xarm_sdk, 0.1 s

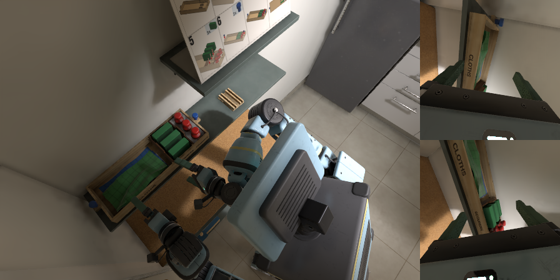R 543 1 1186, 94 -11 -33, 32 -12 94, 110. L 602 172 1186, 91 -21 -35, 34 -11 94, 110. Base. Camera 317 193 1978, 23 -38 -90, -90 -43 -4
right.set_servo_cartesian([543.0, 1.4, 1186.4, 109.5, -4.5, 81.8])
right.set_gripper_position(850)
left.set_servo_cartesian([601.6, 172.4, 1186.5, 110.5, -1.6, 76.4])
left.set_gripper_position(850)
base.move(0.0, 0.0, 0.0)

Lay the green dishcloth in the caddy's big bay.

right.set_servo_cartesian([525.8, 0.1, 1183.8, 106.0, -3.7, 81.6])
left.set_servo_cartesian([585.4, 172.5, 1183.5, 106.6, -1.2, 76.5])
